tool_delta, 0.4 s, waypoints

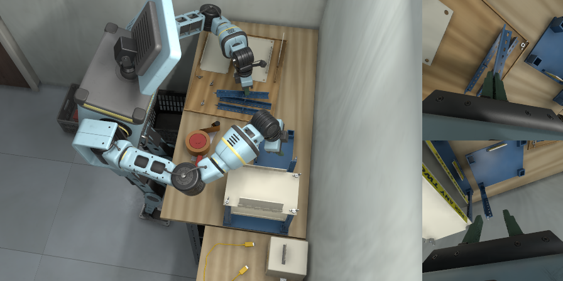R 225 1464 736, 37 93 6, 19 -14 97, 46. L 122 1667 1109, 11 98 -16, 13 -17 -98, 3. Base. Camera 1778, -2 89 46, 100 2 0

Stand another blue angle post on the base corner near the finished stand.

R577527432482501512500 L482584473488472457497 B500500501
